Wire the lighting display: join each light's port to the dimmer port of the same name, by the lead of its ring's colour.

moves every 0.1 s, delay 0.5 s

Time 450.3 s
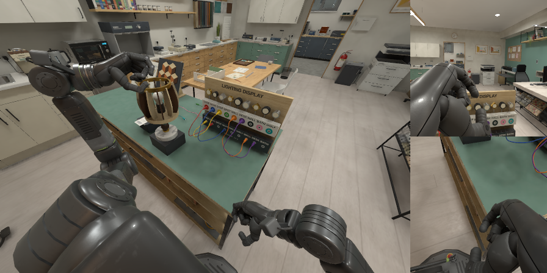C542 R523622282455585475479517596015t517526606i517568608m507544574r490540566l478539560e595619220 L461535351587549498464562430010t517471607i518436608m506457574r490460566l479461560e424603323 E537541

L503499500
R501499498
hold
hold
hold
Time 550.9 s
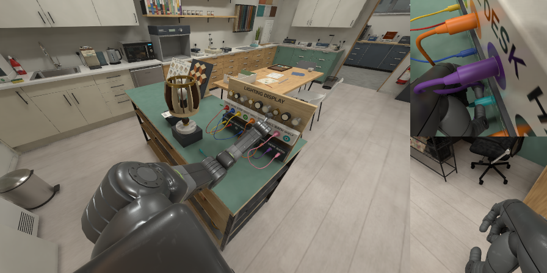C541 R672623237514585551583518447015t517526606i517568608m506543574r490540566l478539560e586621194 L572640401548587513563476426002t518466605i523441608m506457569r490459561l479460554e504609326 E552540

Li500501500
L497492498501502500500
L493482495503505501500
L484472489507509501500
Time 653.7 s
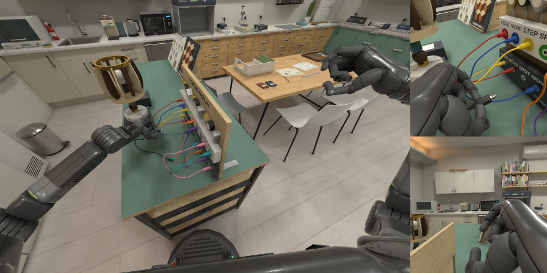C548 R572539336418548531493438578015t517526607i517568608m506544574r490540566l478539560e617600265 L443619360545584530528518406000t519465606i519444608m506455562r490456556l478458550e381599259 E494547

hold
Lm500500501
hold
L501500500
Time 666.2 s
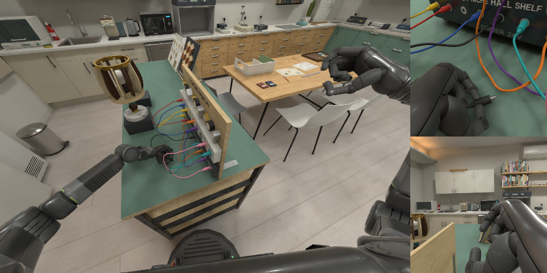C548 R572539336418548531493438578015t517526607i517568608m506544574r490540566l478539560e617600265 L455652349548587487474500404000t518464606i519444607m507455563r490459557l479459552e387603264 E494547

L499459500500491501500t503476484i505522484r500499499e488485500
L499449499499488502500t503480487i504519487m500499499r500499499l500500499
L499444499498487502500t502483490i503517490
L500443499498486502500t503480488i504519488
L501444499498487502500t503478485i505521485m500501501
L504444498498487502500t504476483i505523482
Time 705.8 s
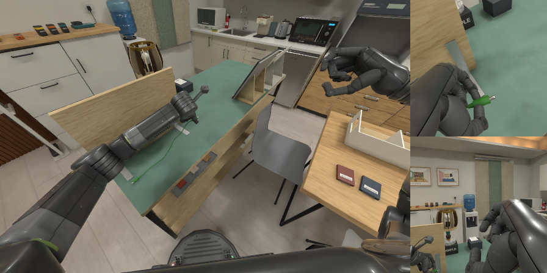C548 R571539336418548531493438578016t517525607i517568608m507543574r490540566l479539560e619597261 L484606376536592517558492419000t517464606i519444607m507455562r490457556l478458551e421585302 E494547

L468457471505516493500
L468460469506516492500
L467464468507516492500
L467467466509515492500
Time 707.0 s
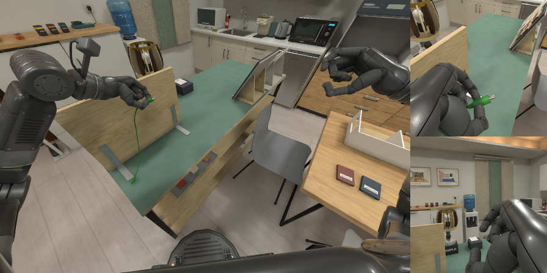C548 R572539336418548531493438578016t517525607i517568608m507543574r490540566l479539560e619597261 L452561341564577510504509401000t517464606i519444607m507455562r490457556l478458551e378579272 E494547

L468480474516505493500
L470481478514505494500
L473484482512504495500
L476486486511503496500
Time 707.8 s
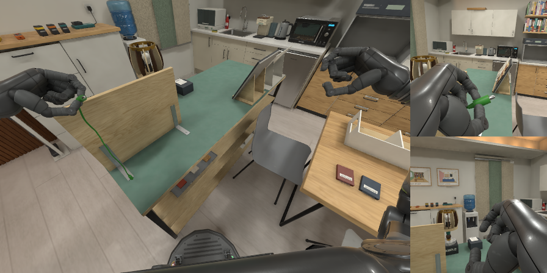C548 R572539336418548531493438578016t517525607i517568608m507543574r490540566l479539560e620597262 L427543318578556528494552415000t518464606i519444607m507455562r490457556l478458551e371592240 E494547

Lt502489494i502510494m500499499
Ll501500500
L500500501m500501501r500500501
hold
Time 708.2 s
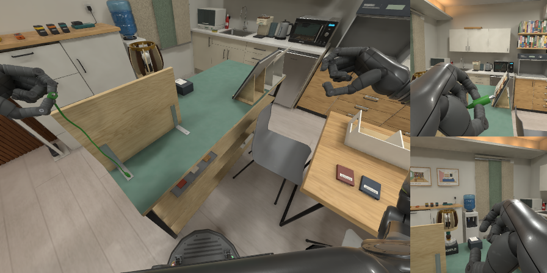C548 R572539336418548531493438578016t517525607i517568608m507543574r490540566l479539560e620597262 L421539314581549531494561421000t518464606i519444607m507455562r490457556l478458551e375598240 E494547

hold
hold
L500500501
L500500502
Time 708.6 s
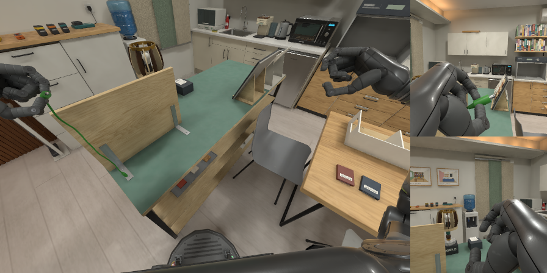C548 R572539336418548531493438578016t517525607i517568608m507543574r490540566l479539560e620597262 L420539314581549531493562422001t519465606i518443608m507454561r490456555l478458550e375598241 E494547

hold
hold
hold
hold
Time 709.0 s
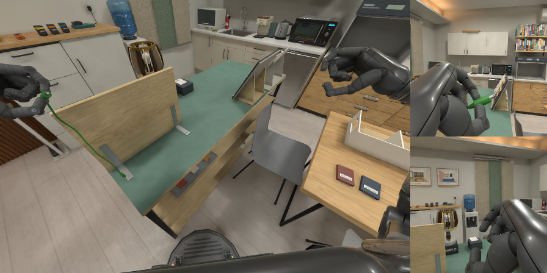C548 R572539336418548531493438578016t517525607i517568608m507543574r490540566l479539560e620597262 L420539314581549531493562421000t519465606i519443608m507455562r490456556l478458550e375598241 E494547

B499500499
B493500493
L500500500 B483501484
B472502474
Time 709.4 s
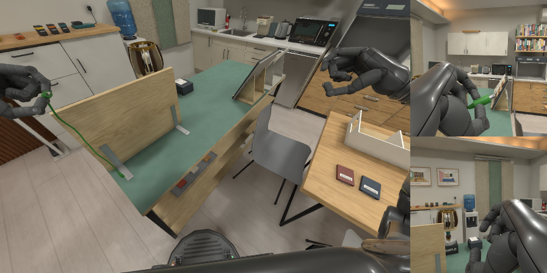C548 R572539336418548531493438578016t517525607i517568608m507543574r490540566l479539560e620597262 L420539314581549531493562421000t519465606i519443608m507455562r490456556l478458550e375598241 E494547

B462503466
B454504458
B448505453
B443505448
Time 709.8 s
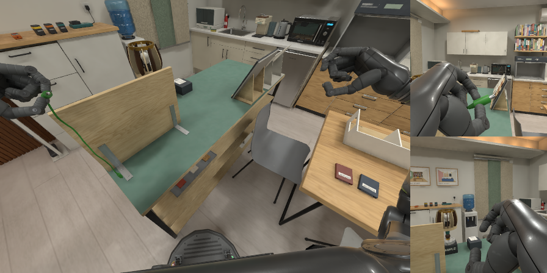C548 R572539335418549530493439579016t517525607i517568608m507543574r490540566l479539560e620597260 L420539314581549531493561421000t519465606i519443608m507455562r490456556l478458550e375598239 E494547

B439506444
B439507443
B440507445
B441506445
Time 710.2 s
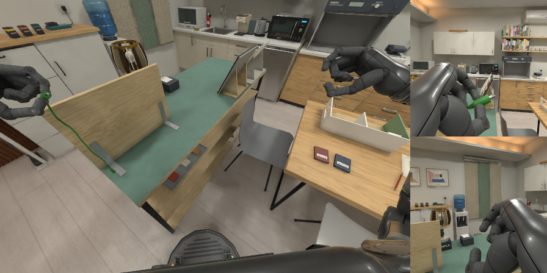C548 R572539335418548531493438578016t517525607i517568608m507543574r490540566l479539560e619598262 L420539314581549531493562422000t519465606i519443608m507455562r490456556l478458550e375598240 E494547

B445505449
B451504455
B459503462
B467503469
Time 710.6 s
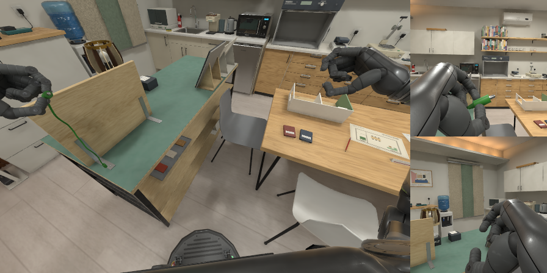C548 R572539336418548531493438578016t517525607i517568608m507543574r490540566l479539560e619597262 L420539314581549531493562421000t519465606i519443608m507455562r490456556l478458550e375598241 E494547

B477502478
B487501488
B495501496
B498504498
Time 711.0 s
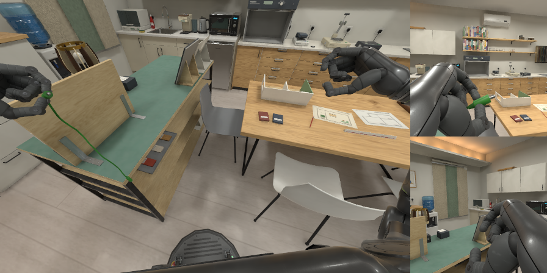C547 R571539336418548531493438578016t517525607i517568608m507543574r490540566l479539560e619597263 L420539315581549531493562422000t519465606i519443608m507455562r490456556l478458550e375598242 E494547

B497508496
Lt500489495i502511493m500500501 B494513492
B490518490
B488524487
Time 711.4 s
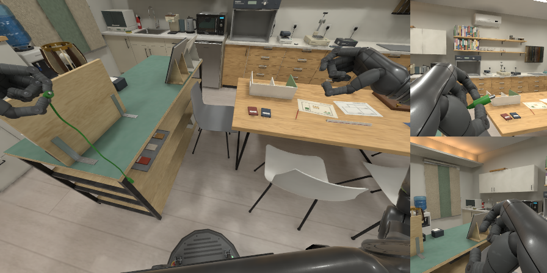C547 R572539336418548531493438578016t517525607i517568608m507543574r490540566l479539560e620597263 L420539315581549531493562422000t519465606i519443608m507455562r490456556l478458550e375598242 E494547

B486528484
B484533481
B482536479
B481540477
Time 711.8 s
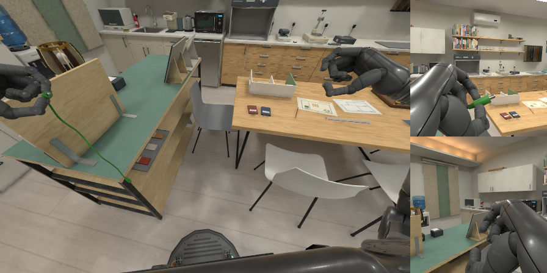C548 R571539335418548530493438578016t517525607i517568608m507543574r490540566l479539560e619597261 L420539314581549531493561421001t518465606i519443607m507455562r490456556l478458550e374598240 E494547

B480544475
B477549472
B476551471
B474555468
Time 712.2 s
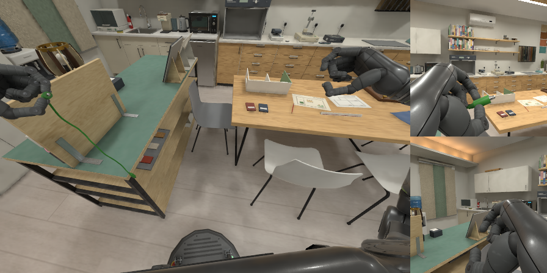C548 R571539336418548531493438578016t517525607i517568608m507543574r490540566l479539560e619597261 L420539314581549531493561421001t518465606i519443607m507455563r490456556l478458550e375598240 E494547

B474557467
B472560465
B471562465
B470565463
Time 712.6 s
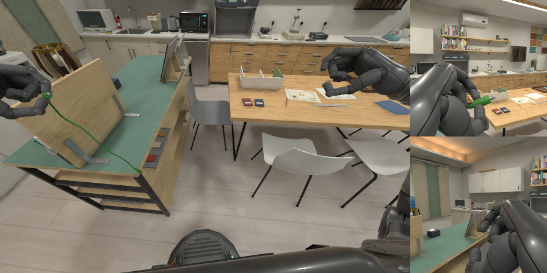C548 R571539336418548531493438578016t517525607i517568608m507543574r490540566l479539560e619597261 L420539314581549531493561421001t518465606i519443607m507455563r490456556l478458550e374598240 E494547

B470566463
B469568461
B468569460
B468569461
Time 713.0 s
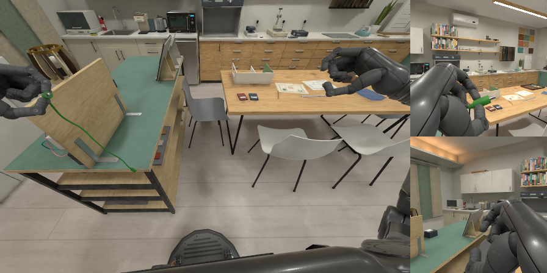C548 R572539336418548531493438578016t517525607i517568608m507543574r490540566l479539560e619597262 L420539314581549531493561421001t518465606i519443607m507455563r490456556l478458550e374598240 E494547

B468570460
B468569460
B468569460
B468570461
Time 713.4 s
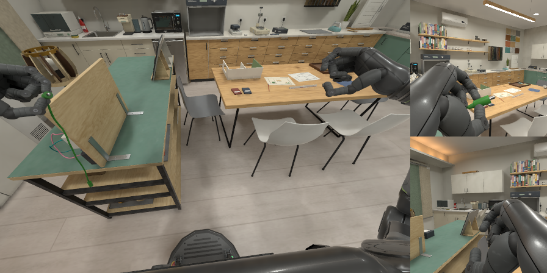C548 R572539336418548531493438578016t517525607i517568608m507543574r490540566l479539560e620597262 L420539314581549531493562422001t518465606i519443607m507455563r490456556l478458550e375598241 E494547

B469568462
R498499501500500500500 B470566463
B470564463
B471563464
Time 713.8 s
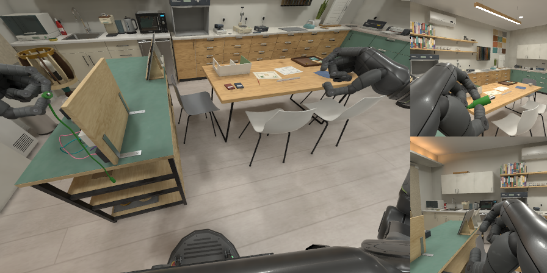C548 R572539336418548531493438578016t517525607i517568608m507543574r490540566l479539560e620597262 L420539314581549531493562421001t518465606i519443607m507455563r490456556l478458550e375598241 E494547

B472560465
B474556468
B475554469
B476550471
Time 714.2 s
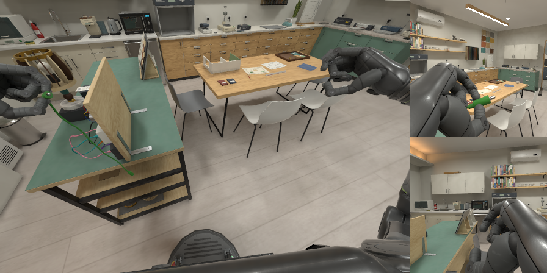C548 R572539336418548531493438578016t517525607i517568608m507543574r490540566l479539560e620597262 L420539314581549531493562421001t518465606i519443607m507455563r490456556l478458550e375598241 E494547

B478547473
B480542476
B482539478
B483535480
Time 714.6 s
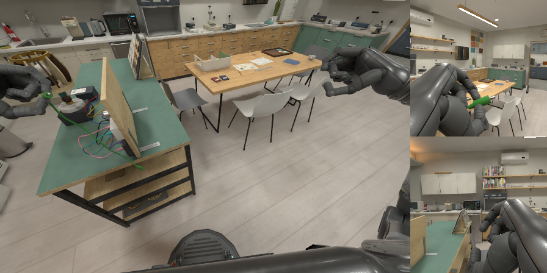C548 R572539336418548531493438578016t517525607i517568608m507543574r490540566l479539560e620597262 L420539314581549531493562422001t518465606i519443607m507455563r490456556l478458550e375598241 E494547

B485531482
B487526485
B489521488
B492516491
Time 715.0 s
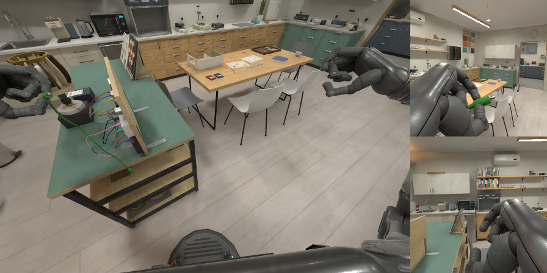C548 R572539336418548531493438578016t517525607i517568608m507543574r490540566l479539560e620597262 L420539314581549531493562422001t518465606i519443607m507455563r490456556l478458550e376598241 E494547

B495511493
B497507496
B499504498
B503508500
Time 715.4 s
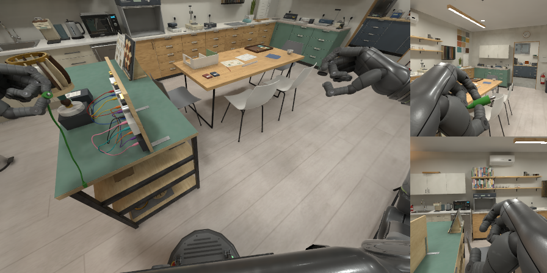C548 R572538336418548531493438578016t517525607i517568608m507543574r490540566l479539560e620597262 L420539314581549531493562422001t518465606i519443607m507455563r490456556l478458550e376598241 E494547

B509518501
B515530502
L491502503500500499500t502489494 B520541502
B524549503
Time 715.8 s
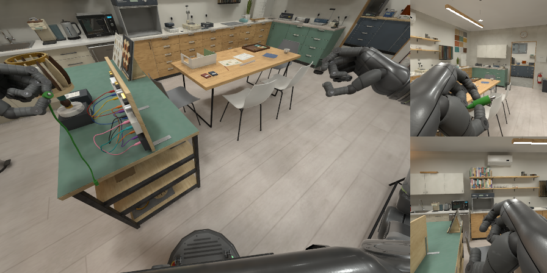C548 R572539336418548531493438578016t517525607i517568608m507543574r490540566l479539560e620597262 L420539314581549531493562421001t518465606i519443607m507455563r490456556l478458550e375598241 E494547

B528556503
L500500501 B529558503
B529558503
B528556503
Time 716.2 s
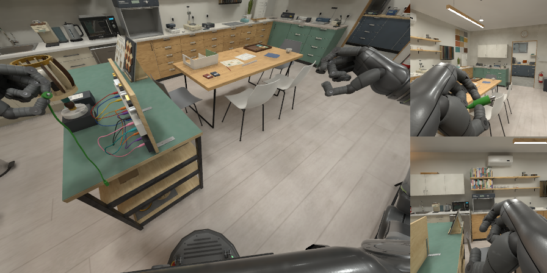C548 R570539336418548531493438578016t517525607i517568608m507543574r490540566l479539560e618597263 L419539314581549531493562422001t518465606i519443607m507455563r490456556l478458550e373598241 E494547

B526551503
B522545502
B518536502
B513526501
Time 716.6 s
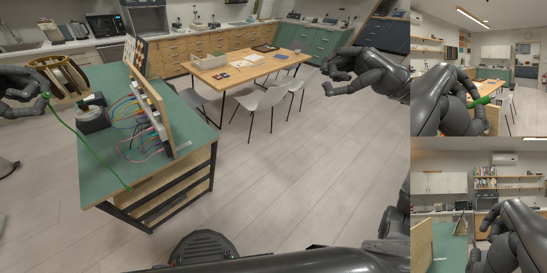C548 R572539336418548531493438578016t517525607i517568608m507543574r490540566l479539560e620597261 L420539314582549531493562422001t518465606i519443607m507455563r490456556l478458550e376598240 E494547

B507515501
hold
hold
hold
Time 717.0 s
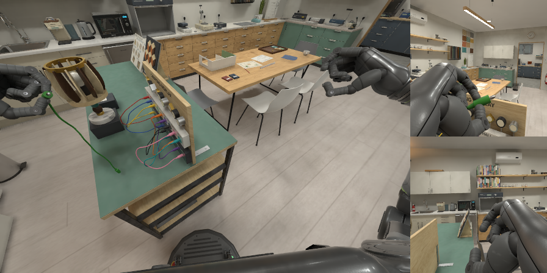C548 R572539336418549531493438578016t517525607i517568608m507543574r490540566l479539560e621597261 L421539314582548531493562421001t518465606i519443607m507455563r490456556l478458550e377598240 E494547

hold
hold
hold
hold
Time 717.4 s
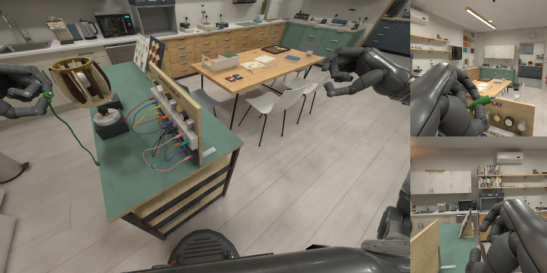C548 R572539336418548531493438578016t517525607i517568608m507543574r490540566l479539560e620598261 L421539314581549531493562422001t518465606i519443607m507455563r490456556l478458550e376598241 E494547

hold
hold
hold
hold
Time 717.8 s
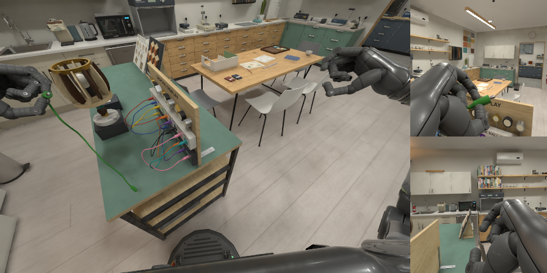C548 R572539336418548531493438578016t517525607i517568608m507543574r490540566l479539560e620597262 L420539314581549531493562422001t518465606i519443607m507455563r490456556l478458550e375598241 E494547

hold
hold
hold
hold
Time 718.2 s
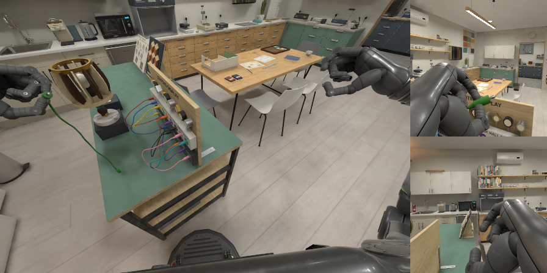C548 R572539336418548531493438578016t517525607i517568608m507543574r490540566l479539560e620597262 L420539314581549531493562422001t518465606i519443607m507455563r490456556l478458550e375598241 E494547

hold
hold
hold
hold
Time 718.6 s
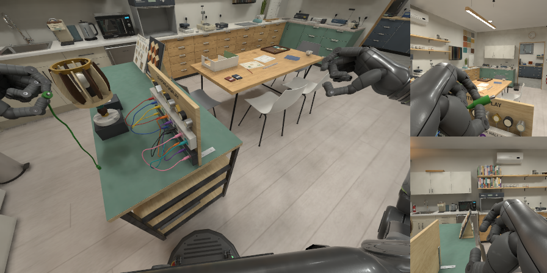C548 R572539336418548531493438578016t517525607i517568608m507543574r490540566l479539560e620597262 L420539314582549531493562422001t518465606i519443607m507455563r490456556l478458550e375598241 E494547

hold
hold
hold
hold
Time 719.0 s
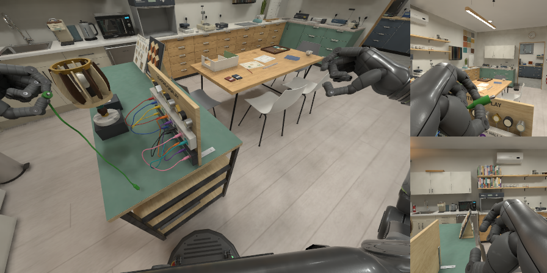C548 R572539336418548531493438578016t517525607i517568608m507543574r490540566l479539560e620597262 L420539314581549531493562422001t518465606i519443607m507455563r490456556l478458550e375598241 E494547

hold
hold
hold
hold
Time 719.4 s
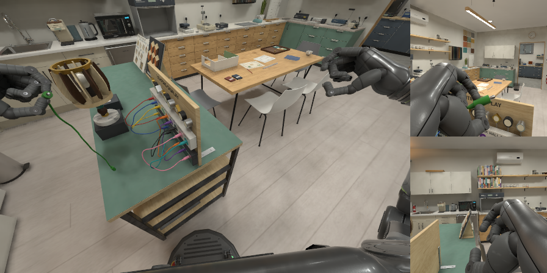C548 R572539336418548531493438578016t517525607i517568608m507543574r490540566l479539560e620597262 L420539314581549531493562422001t518465606i519443607m507455563r490456556l478458550e375598241 E494547

hold
hold
hold
hold
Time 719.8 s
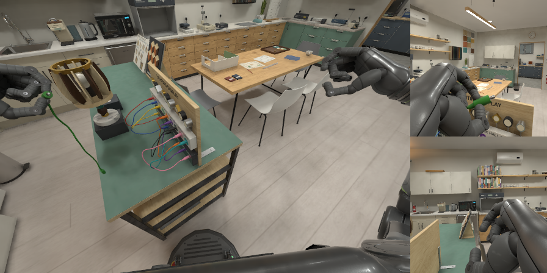C548 R572539336418548531493438578016t517525607i517568608m507543574r490540566l479539560e620597262 L420539314581549531493562422001t518465606i519443607m507455563r490456556l478458550e375598241 E494547

hold
hold
hold
hold
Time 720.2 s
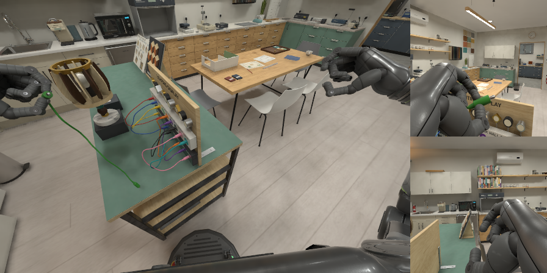C548 R572539336418548531493438578016t517525607i517568608m507543574r490540566l479539560e620597262 L420539314581549531493562422001t518465606i519443607m507455563r490456556l478458550e375598241 E494547

hold
hold
hold
hold
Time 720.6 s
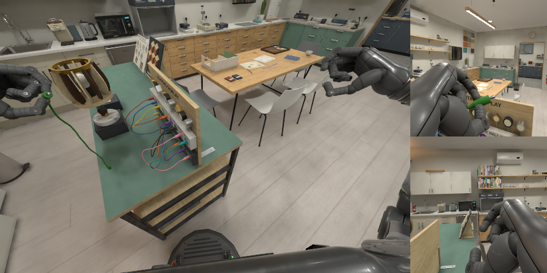C548 R572539336418548531493438578016t517525607i517568608m507543574r490540566l479539560e620597262 L420539314581549531493562422001t518465606i519443607m507455563r490456556l478458550e375598241 E494547

hold
hold
hold
hold
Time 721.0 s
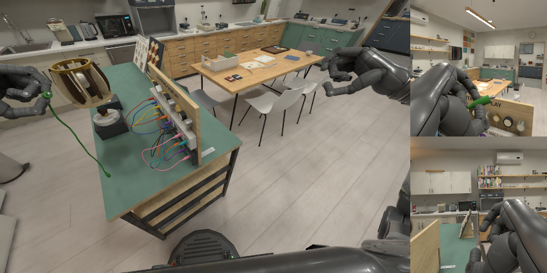C548 R572539336418548531493438578016t517525607i517568608m507543574r490540566l479539560e620597262 L420539314581549531493562422001t518465606i519443607m507455563r490456556l478458550e375598241 E494547

hold
hold
hold
hold
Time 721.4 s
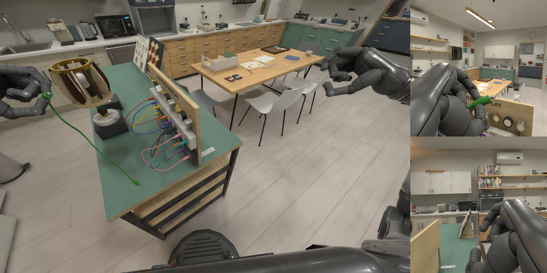C548 R572539336418548531493438578016t517525607i517568608m507543574r490540566l479539560e620597262 L420539314581549531493562422001t518465606i519443607m507455563r490456556l478458550e375598241 E494547

hold
hold
hold
hold
